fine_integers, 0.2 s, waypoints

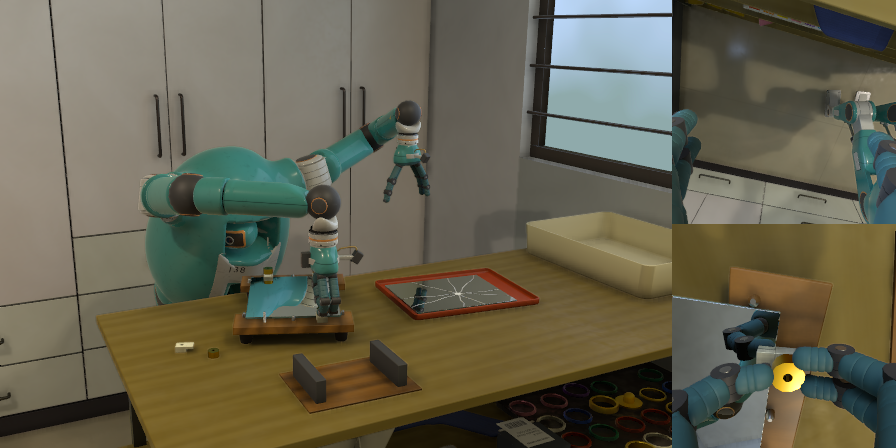R 655 -135 64, 1 -1 -100, 93 -38 1, 15, tips 0 -16 128, 12 14 129, -12 19 131. L 271 450 170, -1 0 -100, 0 -100 0, 126, tips 0 75 145, 12 -74 147, -12 -74 147. Base. Camera 1828 -1001 640, -77 59 -26, 61 79 0
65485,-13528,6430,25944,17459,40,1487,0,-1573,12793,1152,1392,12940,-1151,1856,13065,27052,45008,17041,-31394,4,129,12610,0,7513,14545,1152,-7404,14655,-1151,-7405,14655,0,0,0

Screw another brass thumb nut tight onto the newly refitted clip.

65280,-13586,6424,29451,10643,153,4,0,-742,12345,1151,642,12539,-1152,694,12504,26958,44970,17077,-31393,0,119,12610,0,7513,14545,1151,-7404,14655,-1152,-7405,14655,-12,-3,-3
